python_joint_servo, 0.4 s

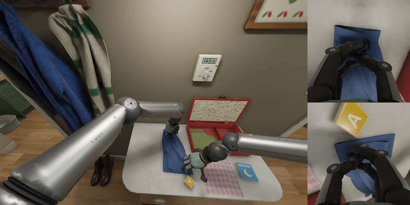R joints 84 61 -120 123 -40 -7 52, 372 -180 37, 0 41 -91, 0 91 41, 0, tips 0 2 139, 23 -8 139, 0 15 149, -23 -1 143. L joints 87 -16 -122 52 -60 8 -107, 590 -105 36, 14 -1 -99, 0 -100 1, 0, tips 0 1 140, 23 0 143, 0 -16 148, -23 1 143. Torso joints 779. Base. Camera 140 0 716, 77 4 -64, 5 -100 0
right.servo_j([1.460, 1.070, -2.088, 2.147, -0.703, -0.123, 0.903])
right.gripper.move(0.000)
right.move_thumb(0.000, 0.002, 0.139)
right.move_index(0.023, -0.008, 0.139)
right.move_middle(0.000, 0.015, 0.149)
right.move_ring(-0.023, -0.001, 0.143)
left.servo_j([1.512, -0.277, -2.129, 0.908, -1.042, 0.139, -1.866])
left.gripper.move(0.000)
left.move_thumb(0.000, 0.001, 0.140)
left.move_index(0.023, 0.000, 0.143)
left.move_middle(0.000, -0.016, 0.148)
left.move_ring(-0.023, 0.001, 0.143)
torso.move(0.779)
base.move(0.000, 0.000, 0.000)

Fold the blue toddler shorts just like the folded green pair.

right.servo_j([1.531, 0.989, -2.070, 2.215, -0.790, -0.161, 1.070])
right.move_thumb(0.000, 0.018, 0.127)
right.move_middle(0.000, -0.010, 0.138)
right.move_ring(-0.023, -0.008, 0.139)
left.servo_j([1.546, -0.220, -2.106, 0.990, -1.055, 0.131, -1.858])
left.move_thumb(0.000, -0.018, 0.128)
left.move_index(0.023, 0.007, 0.139)
left.move_middle(0.000, 0.008, 0.138)
left.move_ring(-0.023, 0.007, 0.139)
